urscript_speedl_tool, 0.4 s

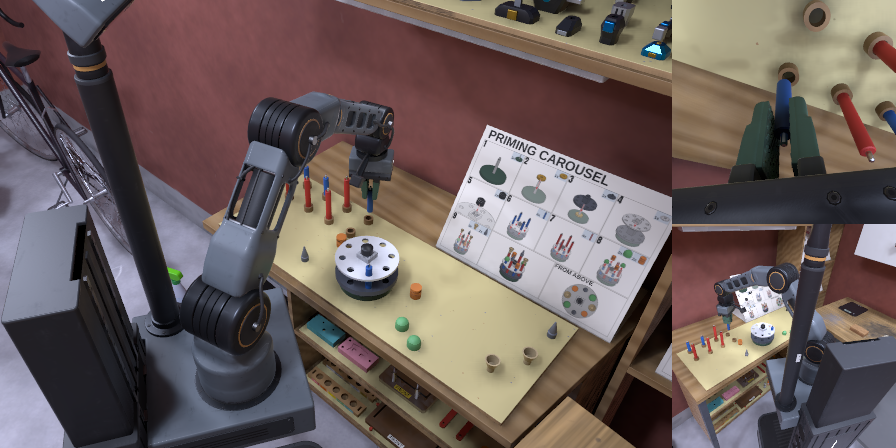R 67 809 1092, -1 100 0, -98 -1 19, 12. Base. Camera 922, -1 64 77, 100 2 0

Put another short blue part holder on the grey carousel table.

speedl(in_tool([0.172, -0.068, -0.083, -0.01, 0.01, -0.11]), a=5)
rq_move(254)
set_base([0.000, 0.000, 0.000])
